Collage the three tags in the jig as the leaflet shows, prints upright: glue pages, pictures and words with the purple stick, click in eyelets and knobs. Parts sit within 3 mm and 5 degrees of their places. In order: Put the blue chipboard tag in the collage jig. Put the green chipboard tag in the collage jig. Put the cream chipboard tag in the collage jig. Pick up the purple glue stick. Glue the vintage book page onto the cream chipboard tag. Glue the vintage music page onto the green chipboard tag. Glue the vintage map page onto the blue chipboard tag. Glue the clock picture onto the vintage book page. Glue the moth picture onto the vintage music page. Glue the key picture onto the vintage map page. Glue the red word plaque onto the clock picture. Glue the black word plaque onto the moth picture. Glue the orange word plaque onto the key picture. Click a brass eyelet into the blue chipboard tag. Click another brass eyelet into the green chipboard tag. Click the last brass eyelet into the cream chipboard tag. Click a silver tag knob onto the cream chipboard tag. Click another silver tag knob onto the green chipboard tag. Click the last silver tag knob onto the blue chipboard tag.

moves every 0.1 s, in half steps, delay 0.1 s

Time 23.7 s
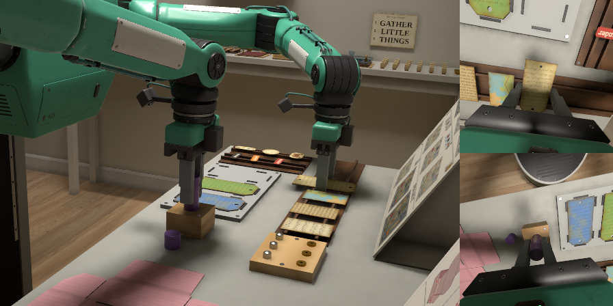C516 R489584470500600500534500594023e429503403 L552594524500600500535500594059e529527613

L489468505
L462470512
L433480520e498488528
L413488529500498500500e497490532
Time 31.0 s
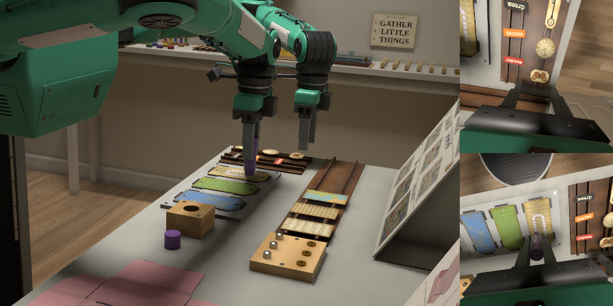C516 R515583532499600500534500594023e475501451 L548587567500600500534500594061e518523655

hold
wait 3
L497498497
hold
L499498496
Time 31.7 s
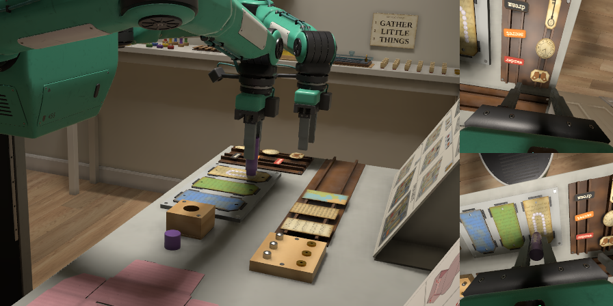C516 R516583532499600500533500594023e475501451 L548587567500600500534500594061e518523655

hold
L498498499
hold
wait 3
R497490490e497492497
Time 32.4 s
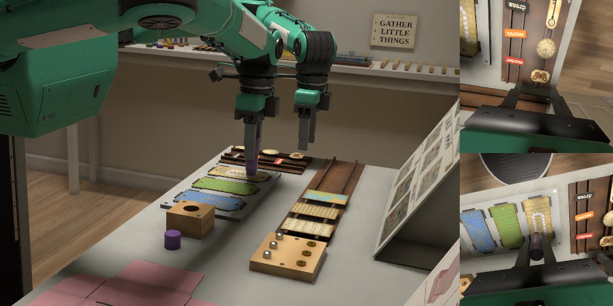C516 R516583532499600500533500594023e475501451 L548587567500600500534500594061e518523655

R492478481e490484488
R482480462e479486467
R472494444e472496450
R475506445e473500452
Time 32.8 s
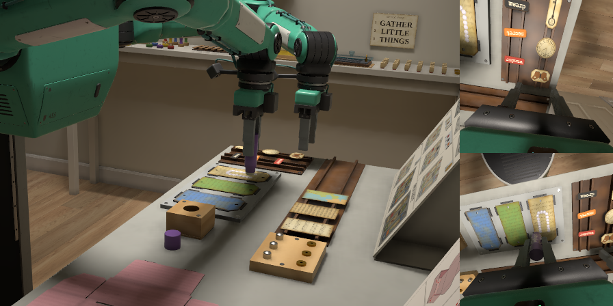C516 R514581527500600500534500594023e473498447 L548587567500600499534501594061e518522655

R481512458
R490512480
R493510496
R482506503
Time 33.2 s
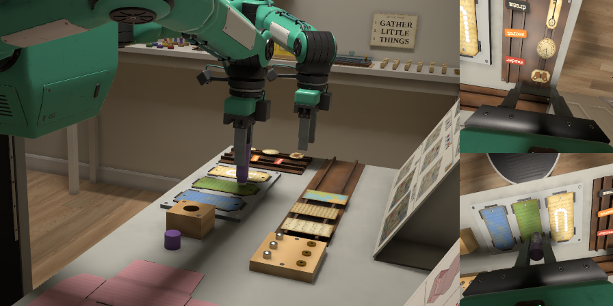C516 R511583518500600500533500594023e469499440 L548587567500600500534500594061e518523655

R466504510
R458504513
R458504513
R458504513
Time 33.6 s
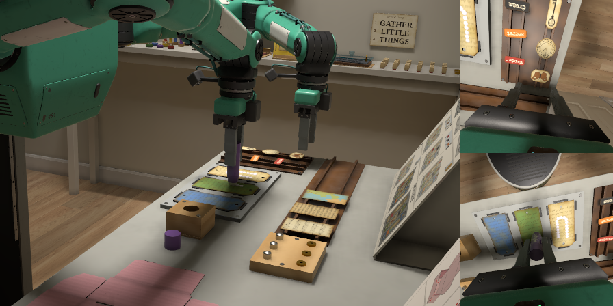C516 R504583521501600499534500594023e468498440 L548587567500600500534500594061e518523655

R457504511
R468504497
R480504481
R486504473e485498479
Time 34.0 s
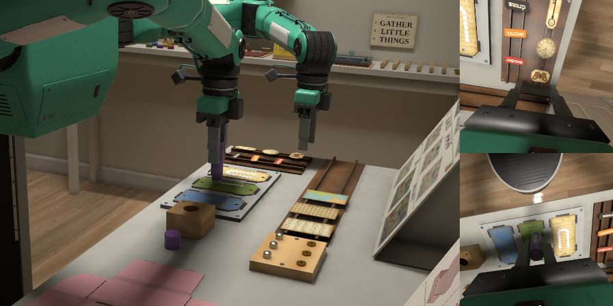C516 R498583521500600500533500594023e467497438 L548587567500600499534501594061e518523655

R490504474
R508504477
R526504482
R535504485
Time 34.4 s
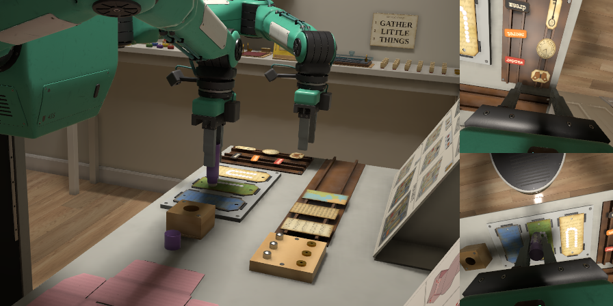C516 R498583516500600500534500594023e465497435 L548587567500600500534500594061e518523655

R537504485
R537504485
R533504486
R520504492
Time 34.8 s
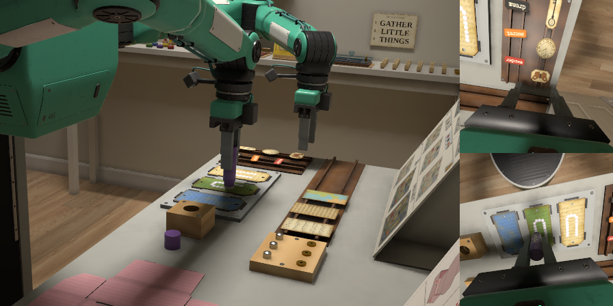C516 R506583514500600500534500594023e465499435 L548587567500600500534500594061e518523655

R507504496
hold
hold
R499492496
R497482490
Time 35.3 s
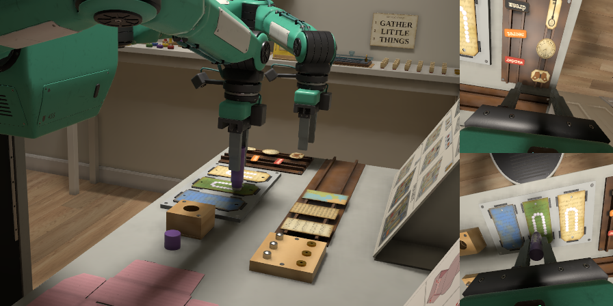C516 R508583513499600500534500594023e465499435 L548587567500600500534500594061e518523655

R489480476500500500500
R482486462e474492470
R479496452e468494462
R481504451
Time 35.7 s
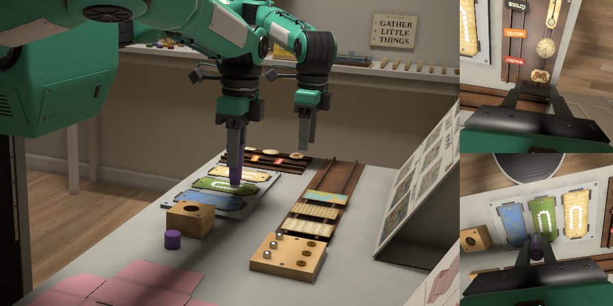C516 R506580506500600500534500594023e460497429 L548587567500600500534500594061e518522655

R484510461
R488512474
R494510487
R494508495
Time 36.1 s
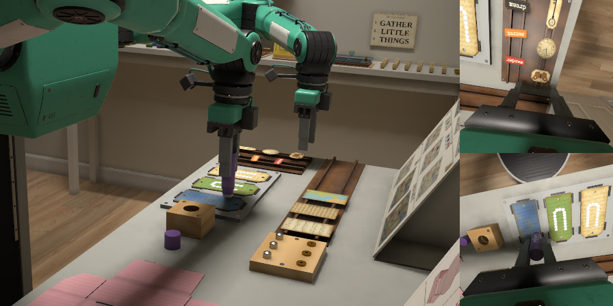C516 R504583499500600500534500594023e456498424 L548587567500600500534500594061e518523655

R482506503
R466504510
R458504515
R457504515
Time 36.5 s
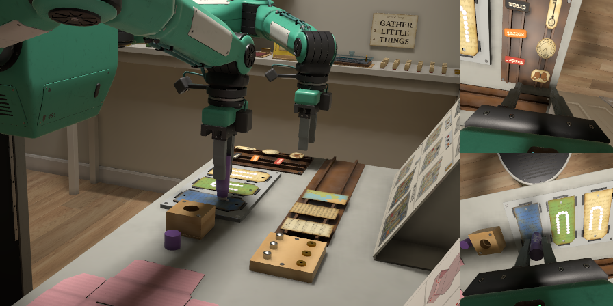C516 R500583500500600499534501594023e455498423 L548587567500600500534500594061e518522655

R457504515e497494497
R458504513
R468504499
R480504483
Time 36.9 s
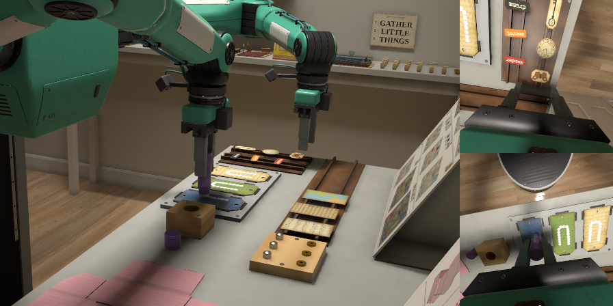C516 R491583503500600499534501594023e454497423 L548587567500600500534500594061e518523655

R486504473
R489504472
R508504477500500500500
R526504484
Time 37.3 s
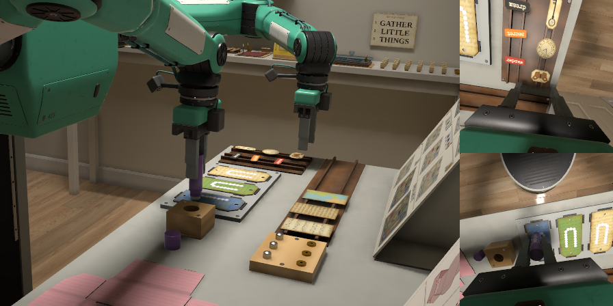C516 R489583498500600500534500594023e450497419 L548587567500600500534500594061e518523655

R536504487
R538504486e507502504
R539504484
R537504485
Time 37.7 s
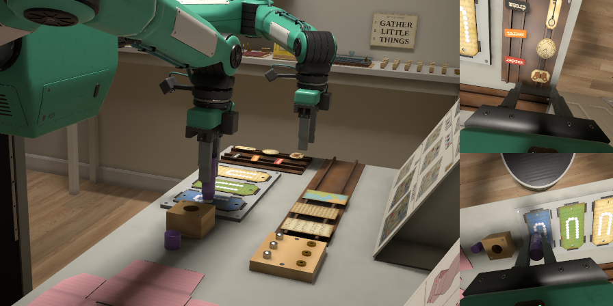C516 R496583495499600500534500594023e451498419 L548587567500600500534500594061e518522655

R522504491
R507504496
hold
hold
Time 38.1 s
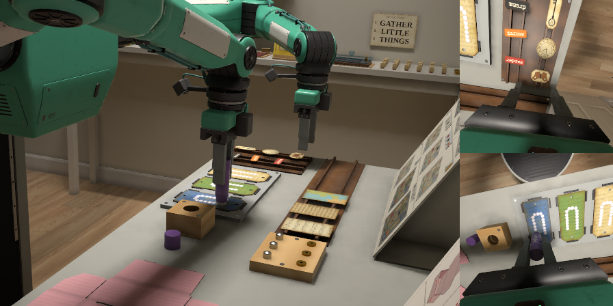C516 R501583493499600500534500594023e452499420 L548587567500600500534500594061e518522655

R500488500 L497498484
R499472498 L496500466
R493454492 L494500445
R486446481 L491498430
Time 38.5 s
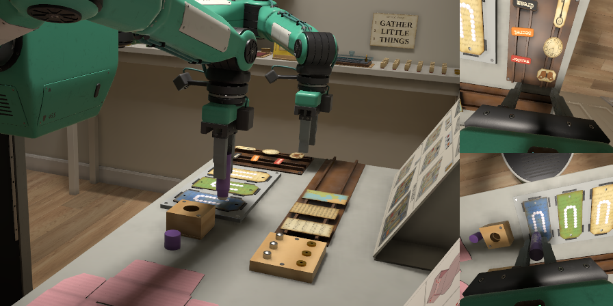C516 R502580493500600499534501594023e451498420 L548587562500600500534500594061e519523652

R472456456 L488498414
R459474433e434494453 L489500403e528498408
R455486422e424502450 L490500397e525498403
R453490420e420510449 L490500397e520502400
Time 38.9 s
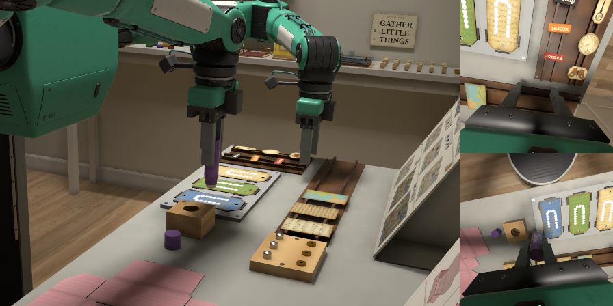C516 R494571479500600500534500594023e436495409 L546587540500600500534500594061e527523630

R453492422e419516453 L488502399e514506402
R457492425e418516458 L488500399e509506399
R461494434e429516467 L489500401e505506398
R469494447e442514476 L491500400e500506396
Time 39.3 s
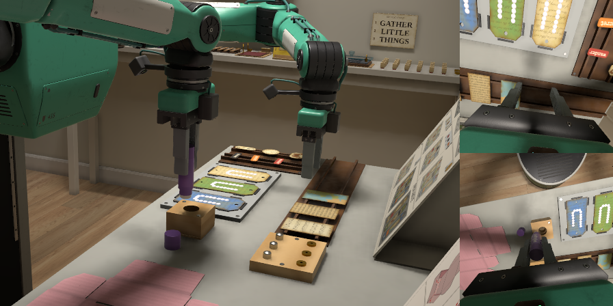C516 R486570464500600500534500594023e422497402 L544588520500600500534500594061e529523614

R476496463500500500500e457512484 L491500400e492508398
R484496476 L492500404e488510397
R492496488 L493500414e484508407
L493500429
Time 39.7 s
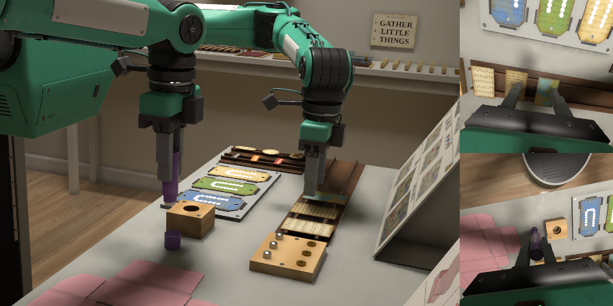C516 R482570456500600500534500594023e410500397 L542588496499600500534500594061e527525587

L495500449
L497498470
L498498486
hold
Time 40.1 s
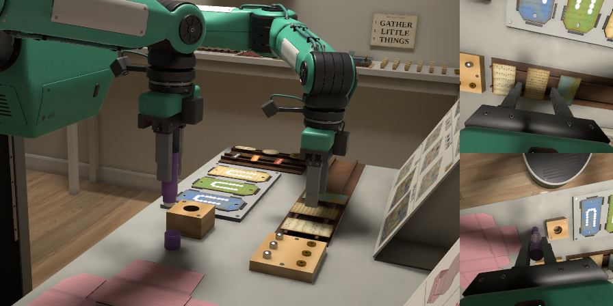C516 R482570456500600500534500594023e410500397 L542589488500600500534500594061e525525579

hold
hold
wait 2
L500498506
hold
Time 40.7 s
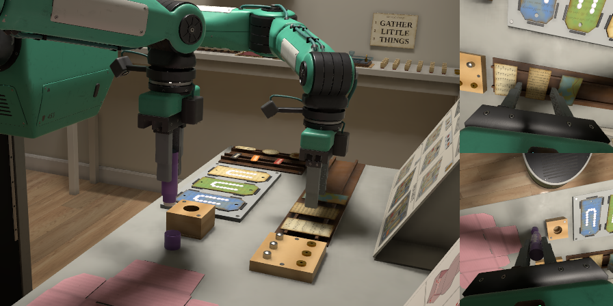C516 R482570456500600500534500594023e410500397 L542589488500600500534500594061e525525579

hold
hold
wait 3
L497510503
L497522503
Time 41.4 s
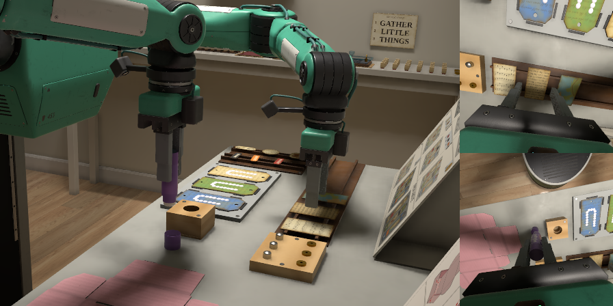C516 R482570456500600500534500594023e410500397 L542589488500600500534500594061e525525579

L499526502
L499520502
L499510502
hold
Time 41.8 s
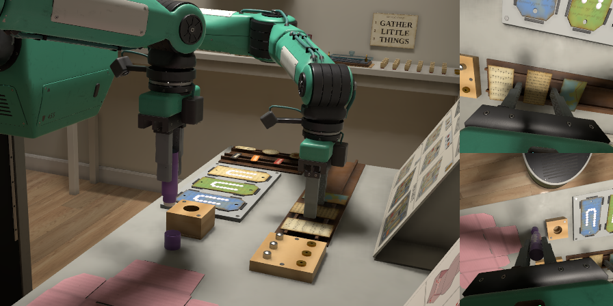C516 R482570456500600500534500594023e410500397 L542594488500600500534500594061e525529579

hold
L499498502500500500480
hold
hold
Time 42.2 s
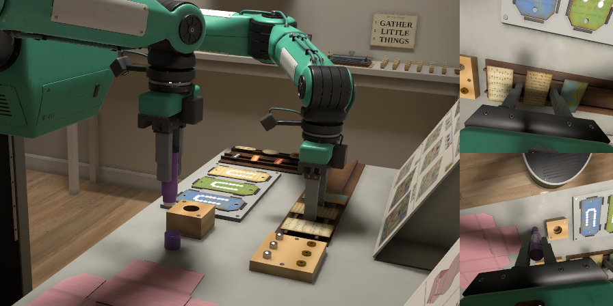C516 R482570456500600500534500594023e410500397 L542594488500600500534500594049e525529579

hold
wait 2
L497484503500500500490
L494472508
L483470526e509480524
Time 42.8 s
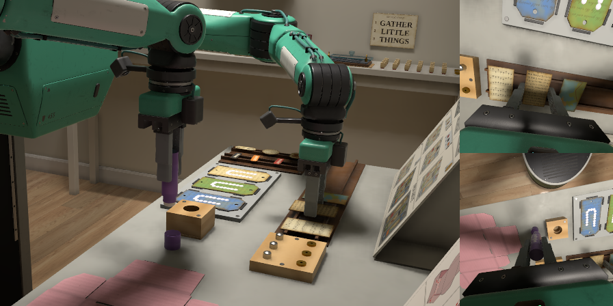C516 R482570456500600500534500594023e410500397 L541592488500600500534500594049e525527580

L470474547e512476547
L459484565
L450494578
L448496583
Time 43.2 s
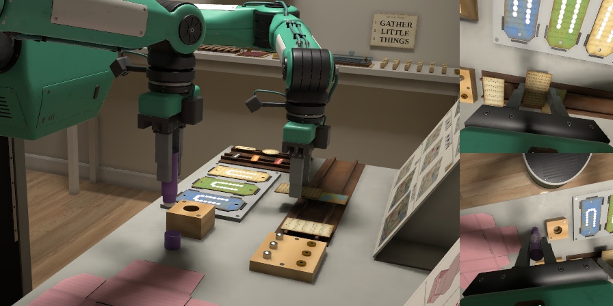C516 R482570456500600500534500594023e410500397 L533588501501600500534500594049e528524594

L446498585
L446500583
L446500583e502496568
L446498583e499490571
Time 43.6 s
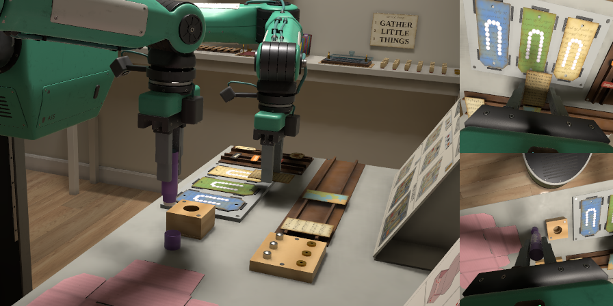C516 R482570456500600500534500594023e410500397 L521588518500600500534500594049e529523611

L447500581
L452508571
L462508555
L474514539
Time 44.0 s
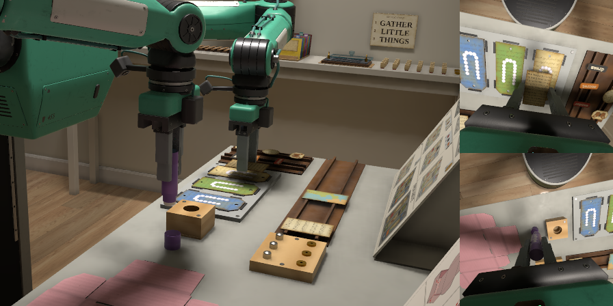C516 R482570456500600500534500594023e410500397 L511590533500600500534500594049e528523624

L484514524
L493508511
L497502505
L499500502
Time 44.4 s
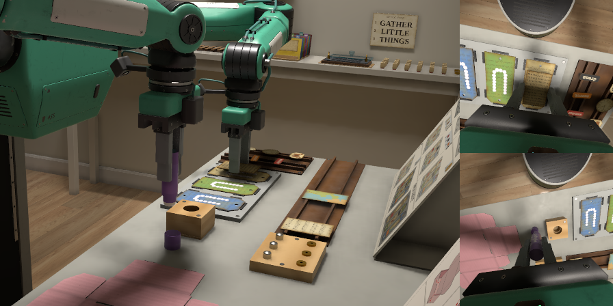C516 R482570456500600500534500594023e410500397 L510592536500600500534500594049e528524626

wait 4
L500500500
hold
L498498501
hold
